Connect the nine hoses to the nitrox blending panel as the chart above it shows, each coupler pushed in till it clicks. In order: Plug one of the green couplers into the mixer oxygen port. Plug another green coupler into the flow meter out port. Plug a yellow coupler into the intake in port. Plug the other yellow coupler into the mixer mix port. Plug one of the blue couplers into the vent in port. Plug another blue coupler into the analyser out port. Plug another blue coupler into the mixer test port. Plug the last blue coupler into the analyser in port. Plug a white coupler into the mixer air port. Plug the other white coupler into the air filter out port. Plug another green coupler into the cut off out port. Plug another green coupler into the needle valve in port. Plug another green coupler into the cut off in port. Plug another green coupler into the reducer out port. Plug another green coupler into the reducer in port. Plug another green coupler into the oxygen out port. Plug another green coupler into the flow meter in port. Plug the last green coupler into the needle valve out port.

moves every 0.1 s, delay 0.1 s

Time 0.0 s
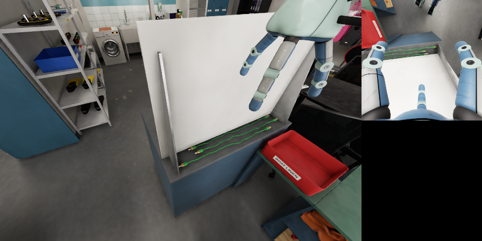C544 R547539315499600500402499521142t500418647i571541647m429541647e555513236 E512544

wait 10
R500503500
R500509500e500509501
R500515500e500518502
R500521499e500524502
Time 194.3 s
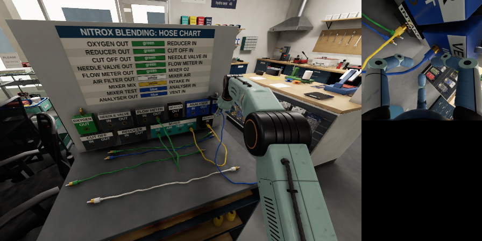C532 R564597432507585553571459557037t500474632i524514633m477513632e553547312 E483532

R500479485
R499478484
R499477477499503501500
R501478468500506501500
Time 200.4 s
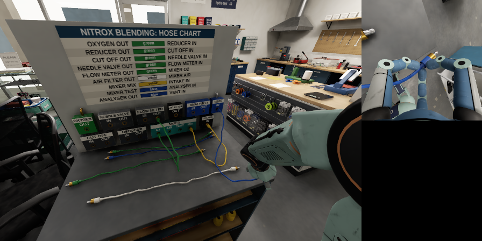C532 R589629344547585525577475442011t500487632i516509630m492506632e547518263 E483532

R474474531499483501500t500506497i496498498m507495495
R476481535499482501500i496498498m507494494
R478485534499481501500t500506496i496498498m508493493
R480486532499481501500t500507496i495497498m509493493
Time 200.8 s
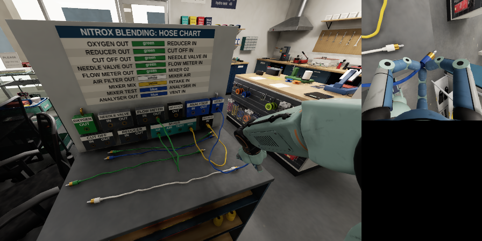C532 R578618357538586534590475464008t500489632i513508628m493506632e547518263 E483532

R480486531499481501500t500508496i496498499m510492493
R480487530499481501500t500508495i497498499m511492492
R481487529499481501500t500509495i497498499m512491491
R481486530500481501500t500510494i496498498m513490490
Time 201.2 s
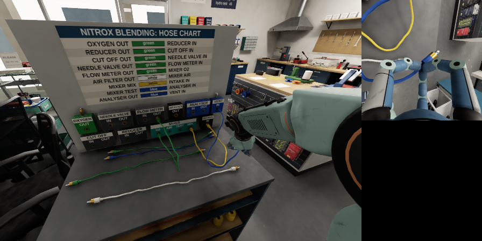C532 R570613370528587541596475488004t500490632i509505627m494506632e547519266 E483532

R482487529500481501500i495498498m513489489
R481487530499481501500t500511493i495497497m515488488
R480487531499481501500t500512492i494497497m516488487
R479486533499481501500t500512491i493497495m517487485
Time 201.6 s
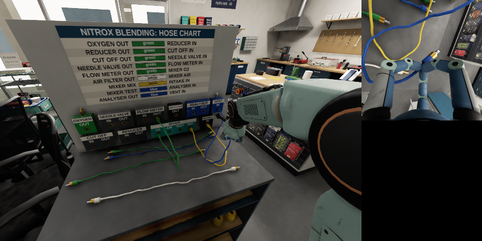C532 R560606384513588546595476518002t500491633i508503627m494507633e547522275 E483532

R479485534499481500500t500513490i492497495m517486484
R478485537499481500500t500514489i492496494m518486483
R477490542499482500500t500513490i492497495m518486484
R478496546500483501500t500515489i490496493m519485482
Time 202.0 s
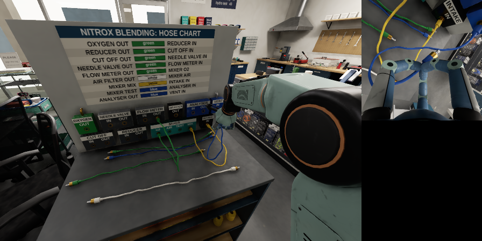C532 R550600400501589546587476544001t500492633i507503627m495507633e548528288 E483532

R482502543500488501500t500515488i490495492m520484480
R488505535500494500500t500516487i489495491m521484479
R492505525501498500500t500517487i488495491
R495504517t500517486i488494490m522483478
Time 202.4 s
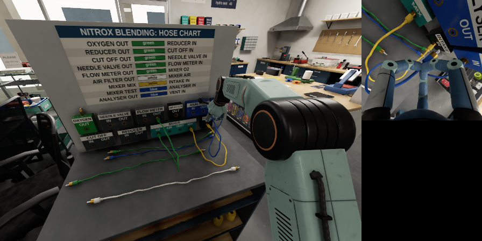C532 R544600415494589545579477557000t500492633i507503628m495507634e548537301 E483532

R497501509t500515489i490496493m519484482
R499500503
Rt500515488
Rm519484481
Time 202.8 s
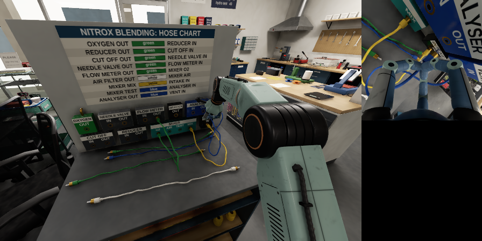C532 R542601420493589545579477557000t500492634i508503628m496507634e547540305 E483532

hold
hold
R500500500500499500500
R499499502502497500500
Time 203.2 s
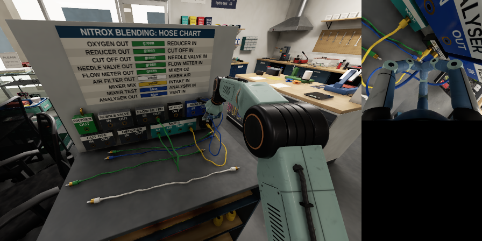C532 R542601420493589546579477557000t500492634i508503628m496507634e547540305 E483532

R499499504503495501500
R499499505504495501500
R499499506504495501500
R498499505504494501500
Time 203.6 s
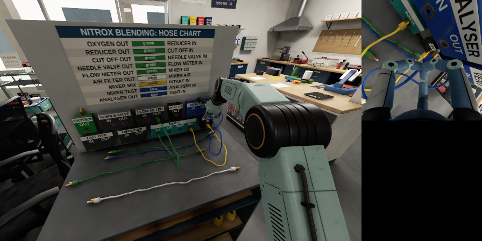C532 R542601423489586550575474561000t500492634i508503628m496507634e548540305 E483532

R499499505504495501500
R499499505502497501500
R498500505
R498501506
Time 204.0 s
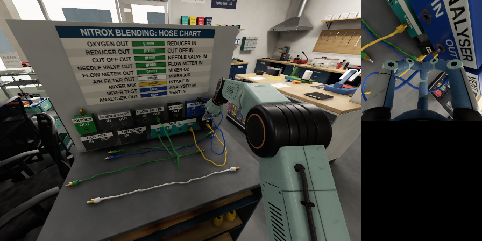C532 R541601425485584552572473564000t500492634i508503628m496507634e549540305 E483532

R498500506
R498500505
R498500505
R498500506t500517486i487494490m521483478
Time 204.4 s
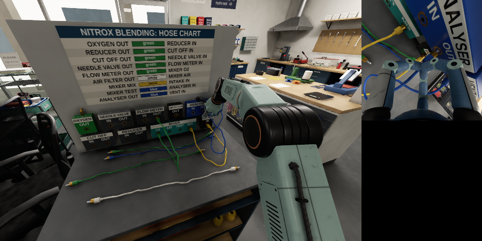C532 R540601427485584552572473564000t500492634i507503628m496507634e549543308 E483532

R497500507t500519484i485493488m523482475
R497501507t500520482i484492485m525481472
R497500508
R497500510
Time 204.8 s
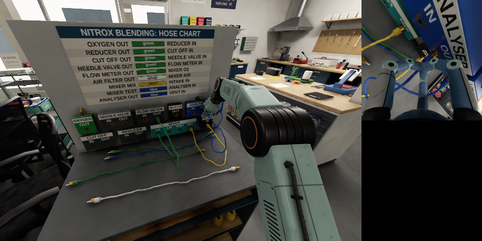C532 R540601429485585551572474564000t500492634i507502628m495507634e548545310 E483532

R496501511
hold
hold
hold
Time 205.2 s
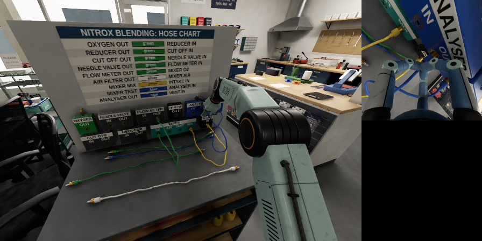C532 R539601430485585551572474565000t500492634i507502628m495507634e548546312 E483532

hold
hold
hold
hold
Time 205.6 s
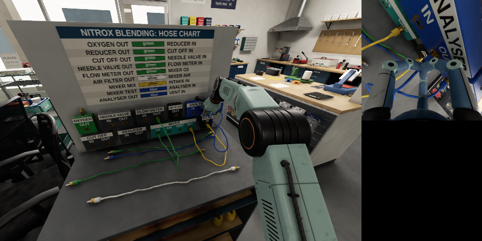C532 R539601430485585551572474565000t500492634i507502628m495507634e548546312 E483532

hold
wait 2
R498500504i484493486m524482474
R500500500t500516486i488495490m520485478
R500500498t500500495i500502498m504494491
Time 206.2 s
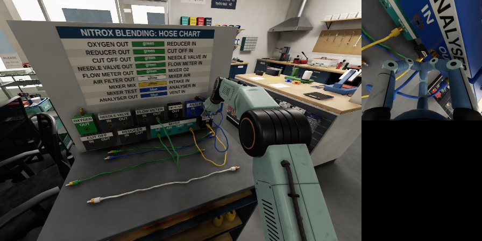C532 R539601429485584552572473564000t500492634i507502628m495507634e548545310 E483532

R501500497t500486499i512509503m487504497
R501499496t500483499i515510505m483507499
R502498494t500483501m481506501
R502498494t500493500m490504501
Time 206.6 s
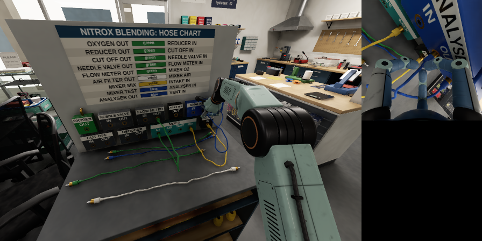C532 R540601428485584552572473564026t500478633i518510631m484511632e549544309 E483532

R502498494m497501501
R503493492t500501500i501501500
R503488490
R504484488
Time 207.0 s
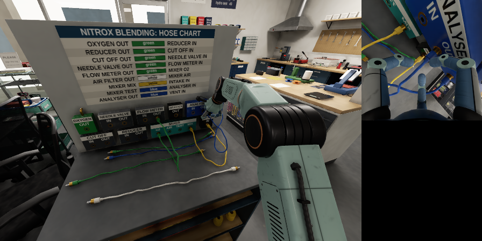C532 R541598425485584552572473564036t500474633i522513633m477513633e549540305 E483532

R504481486
R504480485
R504481483
R503482474499497500500
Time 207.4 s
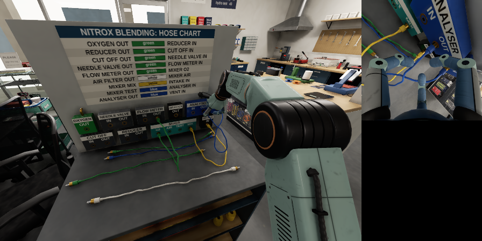C532 R542591420485584552572473564036t500474633i522513633m478513633e549536300 E483532

R499482463499495500500
R491486456500491500500
R482491452500486500500
R475497454499482500500
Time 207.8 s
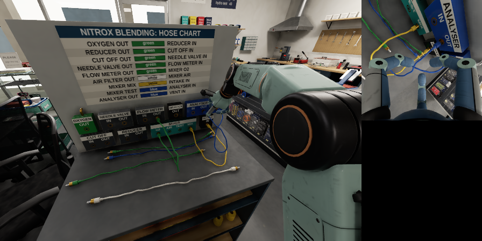C532 R541584405481584551567473569036t500474633i522513633m478513633e549527287 E483532

R469501458499480500500
R464504461499479500500
R461505462499477500500
R459506465499475500500
